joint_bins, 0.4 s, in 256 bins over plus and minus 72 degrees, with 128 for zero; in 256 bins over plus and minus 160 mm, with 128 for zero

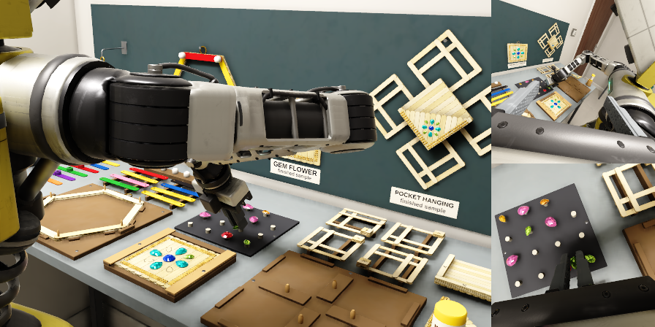R joints 82 37 -108 114 -135 81 109, 457 -155 853, 47 -18 -87, -36 -93 0, 12. L joints 10 51 62 134 -37 91 0, 208 250 1233, 30 -93 -22, -94 -33 12, 110. Torso joints 411. Base. Camera -388 -503 1288, 88 35 -32, 37 -93 2

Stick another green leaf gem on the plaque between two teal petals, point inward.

128 128 122 147 116 116 105 19 128 128 128 128 128 128 128 255 128 128 128 128
